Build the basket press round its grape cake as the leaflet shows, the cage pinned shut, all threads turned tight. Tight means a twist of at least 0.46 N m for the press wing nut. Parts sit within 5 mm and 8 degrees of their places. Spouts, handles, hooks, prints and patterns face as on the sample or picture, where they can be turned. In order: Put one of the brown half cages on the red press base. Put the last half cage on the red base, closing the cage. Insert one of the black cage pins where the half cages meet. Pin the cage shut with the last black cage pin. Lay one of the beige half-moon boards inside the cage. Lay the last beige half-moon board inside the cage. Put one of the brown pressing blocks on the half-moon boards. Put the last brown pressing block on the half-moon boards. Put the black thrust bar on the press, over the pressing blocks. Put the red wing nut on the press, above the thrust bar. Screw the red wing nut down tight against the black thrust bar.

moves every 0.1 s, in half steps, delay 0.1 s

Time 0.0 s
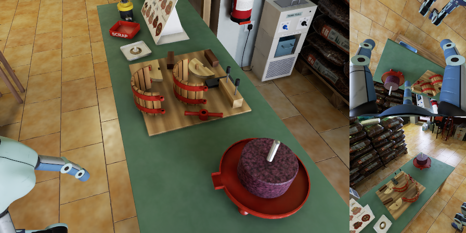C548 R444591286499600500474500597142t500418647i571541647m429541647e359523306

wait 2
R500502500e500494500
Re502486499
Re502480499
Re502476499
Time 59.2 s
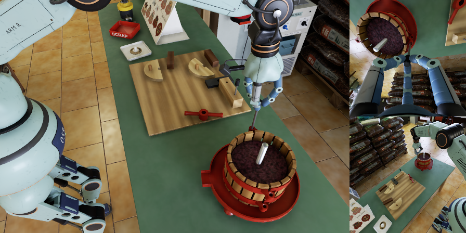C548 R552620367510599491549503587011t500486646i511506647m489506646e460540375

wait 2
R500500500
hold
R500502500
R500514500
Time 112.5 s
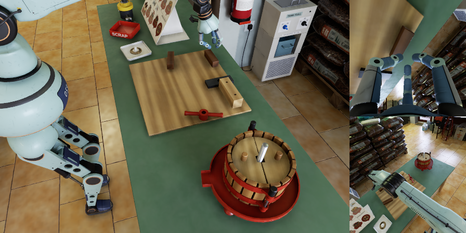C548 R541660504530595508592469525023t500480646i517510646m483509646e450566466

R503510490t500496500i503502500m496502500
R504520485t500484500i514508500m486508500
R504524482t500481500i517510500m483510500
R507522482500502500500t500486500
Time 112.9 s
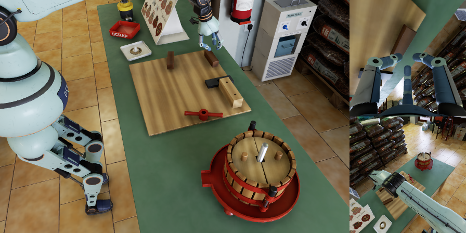C548 R542662502530595508592469526032t500475647i520512646m479512646e450567465

R503514488
hold
R500498500
hold
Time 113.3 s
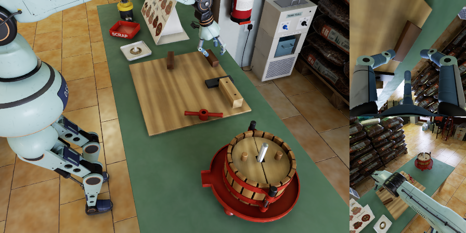C548 R542665500530595508592469525062t500461647i534520647m466519646e451569464

hold
R496506515500498500500
R493516528
R495532524499498498500
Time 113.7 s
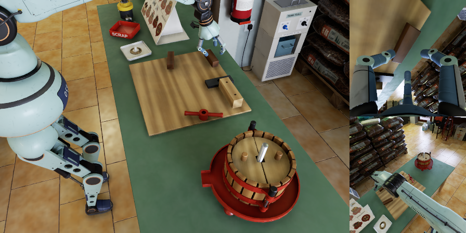C548 R542666502530595509592469526063t500461647i534520647m466520646e451570465

R498546511
R498548504
R498540501
R500522500
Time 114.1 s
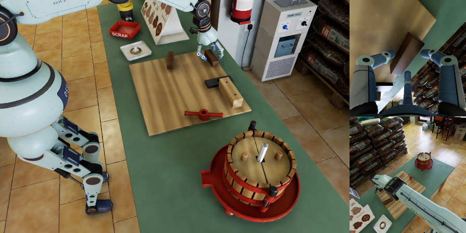C548 R541675504530595508591469526063t500461647i534520647m466520646e451577467

hold
hold
Rt500504500i489493500m511494500
Rt500517500
hold
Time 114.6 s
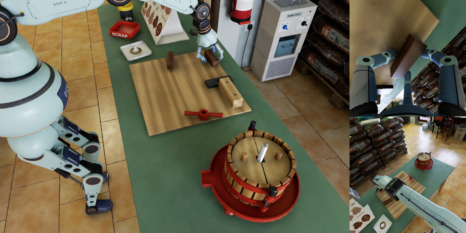C548 R541677504530595508591469526060t500462646i533519647m467519647e451579467

hold
Rt500509499i494495499m506494499
Ri491491498m508490498
Ri489488497m510486497
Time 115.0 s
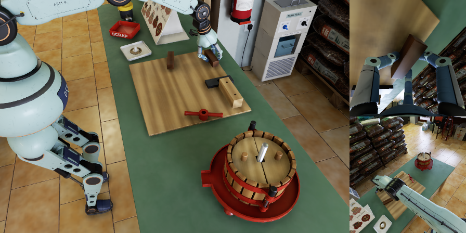C548 R541677504530595508591469526044t500472648i526517647m475517647e451579467

Ri489486496m510484496
Ri491486494m508484495
Ri495487494m506485494
hold
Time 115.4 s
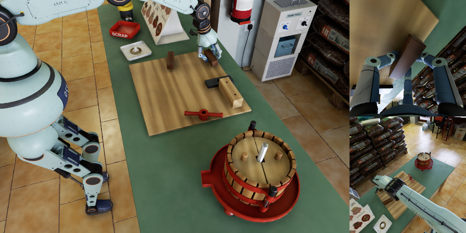C548 R541676504530595508591469526036t500469649i519512647m480512647e451579467

hold
R498490501
R499472498
R501444482500494500500
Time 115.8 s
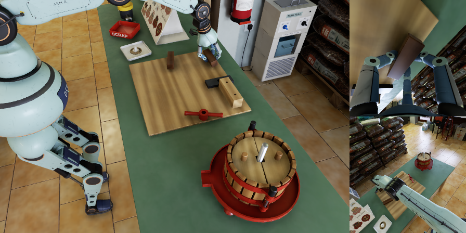C548 R541676504530595508591469526035t500466650i519509644m480509645e451578467

R499426458500484503500
R497426428496474505500
R496436404495466506500
R496444394496462505500
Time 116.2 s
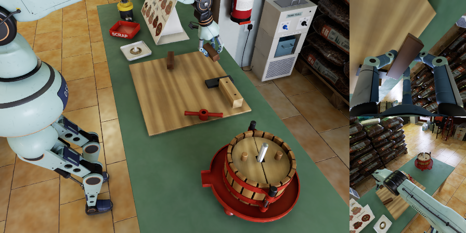C548 R541662496528596510588471537035t500466650i519508644m480508645e451563461

R495444389498460504500
R495446389498458504500
R495446389496458505500
R495448392498460504500
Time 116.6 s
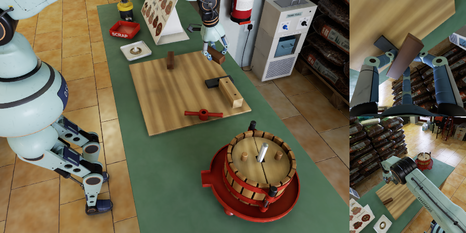C548 R539650472521596516574474561035t500466650i519508644m480508645e451549447

R495448392500460503500
R496448391500458503500
R496448391501458502500
R495448392501460502500
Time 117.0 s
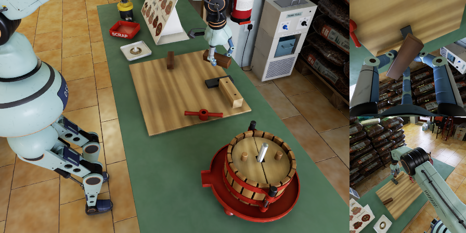C548 R538639449513597521553475581035t500466650i519508644m480508645e450544433

R494446390502460499500
R496448394502460499500
R496448391504460499500
R495454399504462499500
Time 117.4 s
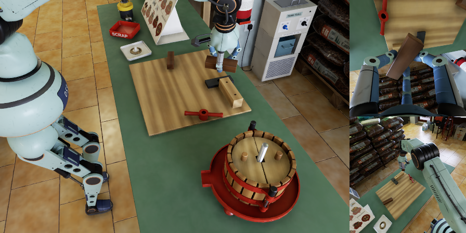C548 R536627425506596526526473593035t500466650i519508644m480508645e449544420

R496456406504464499500
R497468432504474499500
R498482460503484500500
R499492481
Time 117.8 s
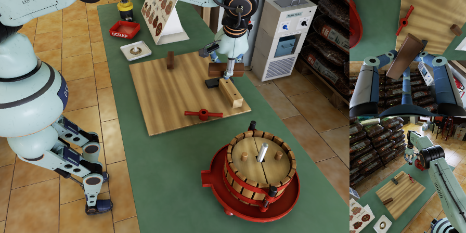C548 R535618406500595531502469595035t500466650i519508644m480508645e451552409

hold
hold
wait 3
R501500502
hold
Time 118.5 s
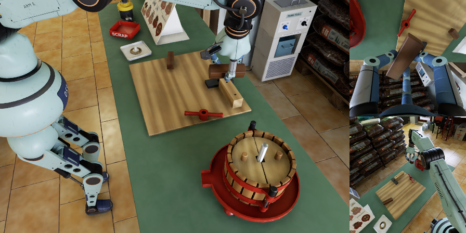C548 R535617403499595531499469595035t500466650i519508644m480508645e452556407

hold
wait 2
B500497500
B500492500
B499487500
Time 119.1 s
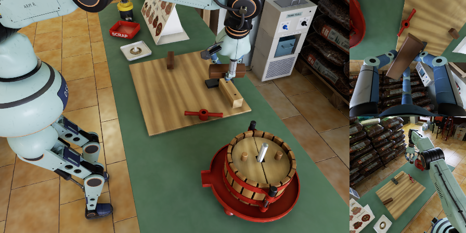C548 R535617404499595531499469595035t500466650i519508644m480508645e452556407

B499483500
B499480500
B499477500
B499474499
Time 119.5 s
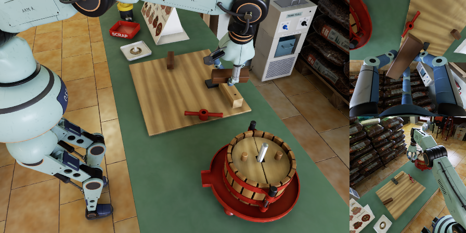C548 R537617397499595531499469595035t500466650i519508644m480508645e454556400

B499470499
B499468500
B499466500
B499464500
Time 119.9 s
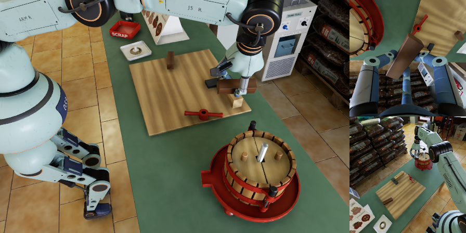C548 R540617384499595531499469595035t500466650i519508644m480508645e457556388

B499462500
B499462499
B498462499
B498463500
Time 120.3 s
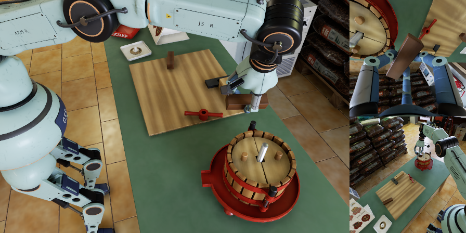C548 R543617368499595531499469595035t500466650i519508644m480508645e460556372

B499464500
B499464500
R501500502 B499465499
B499467499
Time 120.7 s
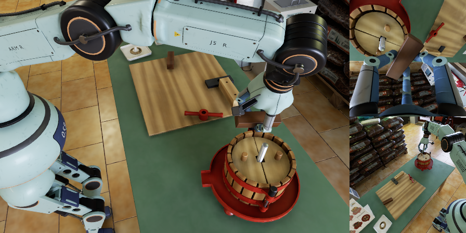C548 R547617352499595531500469595035t500466650i519508644m480508645e464556356

B499470500
B499473500
B499476500
B499479500
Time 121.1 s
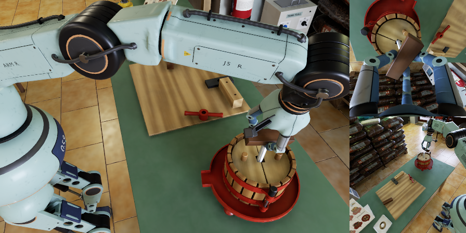C548 R550617339499595531500469595035t500466650i519508644m480508645e467556343

B499483500
B499487500
B500491500
hold
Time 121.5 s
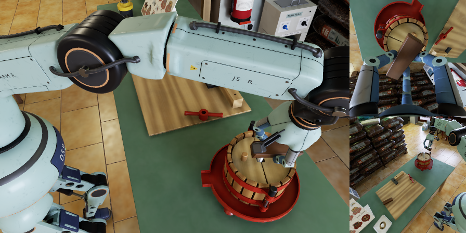C548 R552617331499595531500469595035t500466650i519508644m480508645e469556336

hold
hold
hold
hold
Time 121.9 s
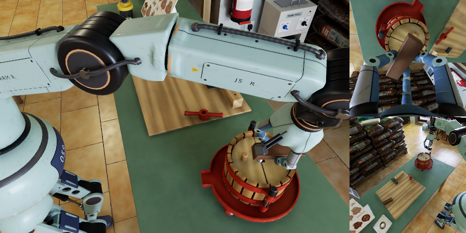C548 R552617331499595531500469595035t500466650i519508644m480508645e469556335

hold
hold
hold
R498512501
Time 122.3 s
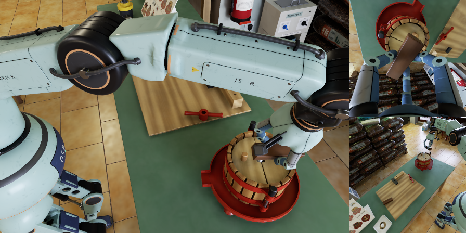C548 R552617331499595531500469595035t500466650i519508644m480508645e469556335

R500528503
R499550506
R499564506
R499556506
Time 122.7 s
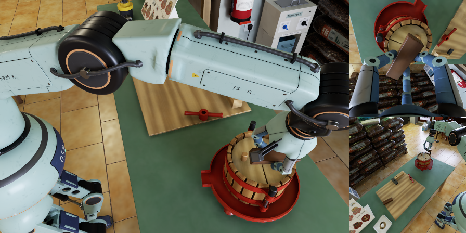C548 R552625332499595531500469595035t500466650i519508644m480508645e469556335

R501538504
R501518502
hold
R500498500499500498500
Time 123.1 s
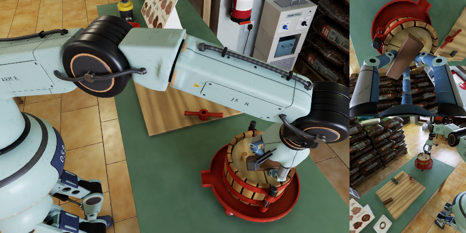C548 R552632332499595531500469595035t500466650i519508644m480508645e470558336

hold
hold
R500500500
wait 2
R501500502498500507500
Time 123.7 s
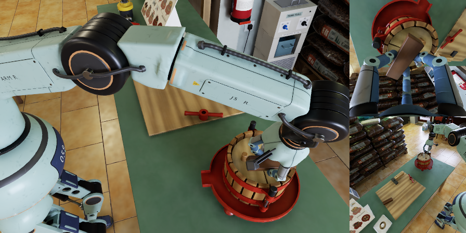C548 R552632332499595530499470595035t500466650i519508644m480508645e469557336

R501502504495500514500
R502512509493500515500
R499518513494498512500
R497522510496500508500
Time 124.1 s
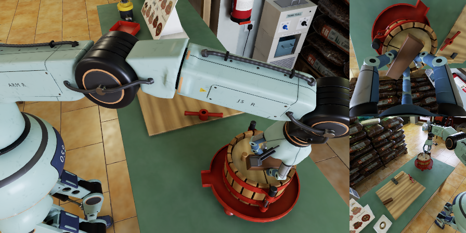C548 R552633333492596527502473596035t500466650i519508644m480508645e472567337

R496524505
R500524503
R501524502
R500522500
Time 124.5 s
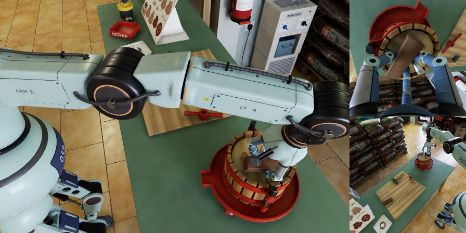C548 R551638335489596526503474597035t500466650i519508644m480508645e474574338

R500520500
R500512500
hold
hold
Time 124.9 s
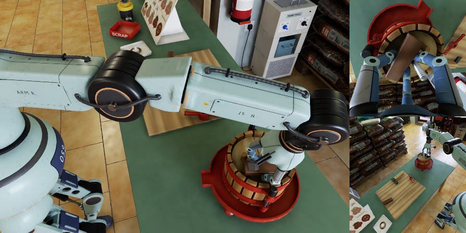C548 R551641335489596526502474597034t500466650i519508644m481508644e474575338

R501504502496498501500
R501504504490496500500
R502506509482494499500
R501508512476492498500
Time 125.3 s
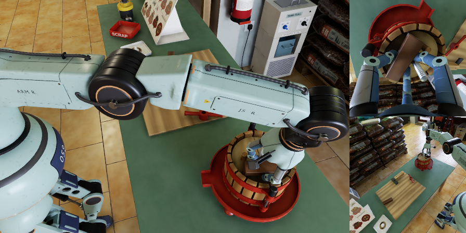C548 R552642335489597520500480598034t500466650i519508644m481508644e474571341

R502508509477492499500
R502506506484494499500
hold
R501504502
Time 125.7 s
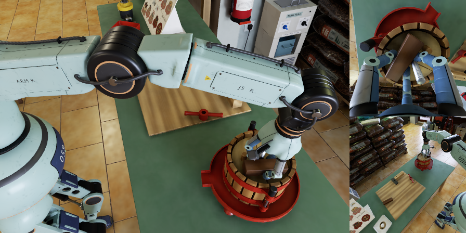C548 R552643336490599506496493600034t500465650i519508644m482507644e474567345

hold
hold
Rt500507498i502503501m498503501
Rt500501500i499500500m501500500
Rt500498500i502501500m498501500
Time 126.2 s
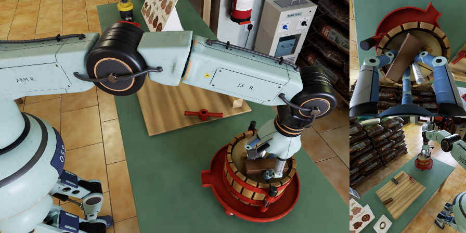C548 R552643336490599505495494600035t500465650i519509644m481508644e474566345

Rt500495500i503500500m496500500
Rt500495498i507503500m493503500
Rt500501497i507504501m490505502
Rt500505498i504504502m489507503
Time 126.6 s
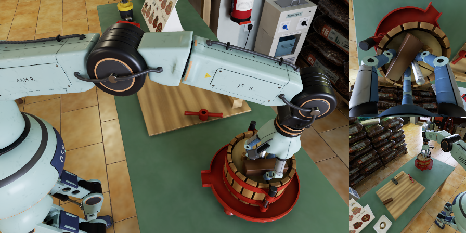C548 R552643336490599506495494600041t500462650i522511645m481510644e474566345

Rt500506499i502503502m489507503
R500494500t500505499m490507502
R501478502i502502501m490507502
R501450502
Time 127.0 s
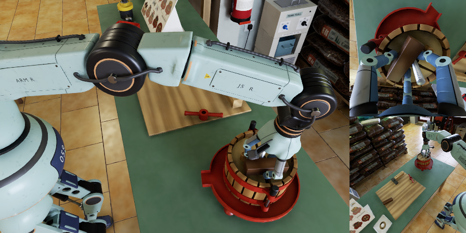C548 R552643336490599506495494600046t500467647i526515647m474515646e474566345

R500420503i501501500m500500501
R491414524500494500500m505497500
R473440565500484497500m506497499
R462470597501476494500
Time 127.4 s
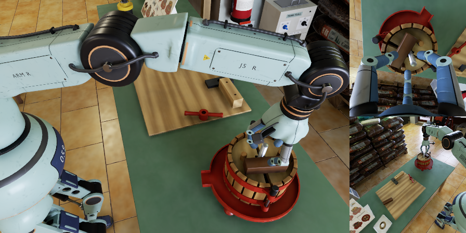C548 R551628338490599506494494600051t500468647i527516647m469518648e472559347

R456498612502472496500m502499499
R457514614502470496500
R457518614502472496500
R455518615501472494500
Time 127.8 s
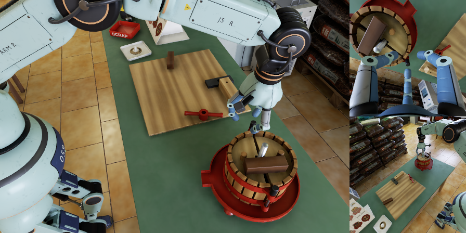C548 R543626361493600505474493596048t500468647i527516647m473516647e464539358

R457520614501470494500
R457520614502470496500
R458520615502472496500
R455518615501472494500
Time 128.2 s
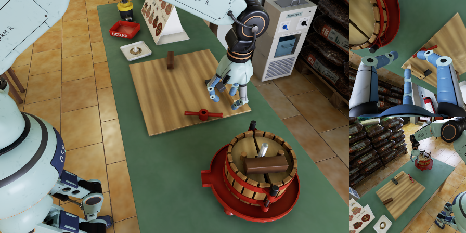C548 R534630386495600504453494588048t500468647i527516647m473516646e458532371

R455518615501470494500
R457518614502472496500
R457520614502472496500
R457520614501472494500
